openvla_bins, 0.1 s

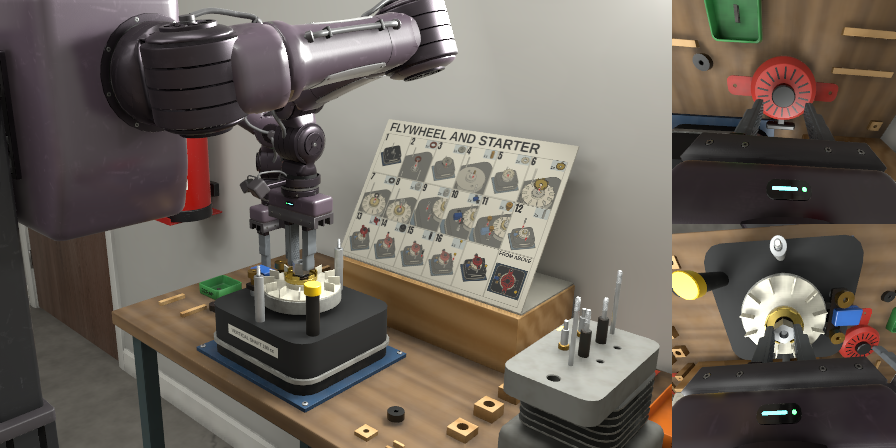R -61 63 1180, 0 95 30, -74 -21 64, 25. L -123 72 1452, 0 95 31, 71 -22 67, 56. Base. Camera 598, 0 -95 -30

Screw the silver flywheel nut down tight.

128 128 128 128 171 142 38 128 128 128 128 128 128 129 128 128 128
